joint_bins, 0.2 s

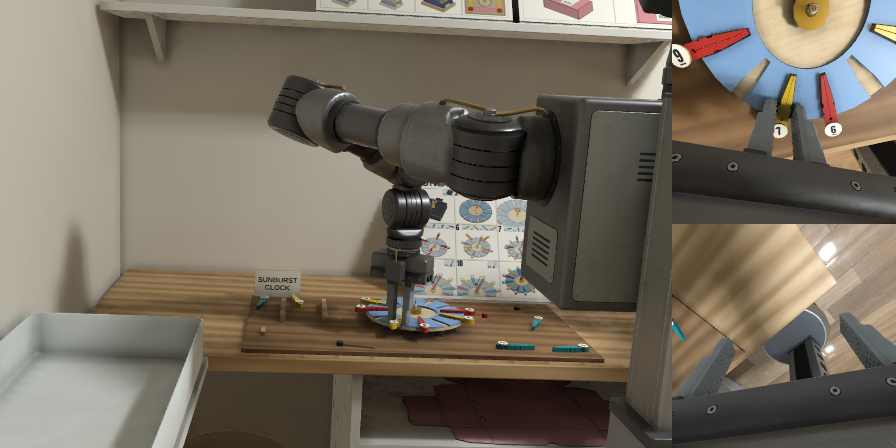R joints 134 43 -118 132 -72 26 -154, 403 -284 258, 0 0 -100, -50 -87 0, 110. L joints 100 44 -120 120 -67 -5 -47, 438 305 49, 0 0 -100, -50 -86 0, 18. Torso joints 708. Camera -963 526 488, 98 -7 -19, -6 -100 5

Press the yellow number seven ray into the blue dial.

128 128 128 128 128 128 128 255 128 128 128 128 128 128 128 16 128
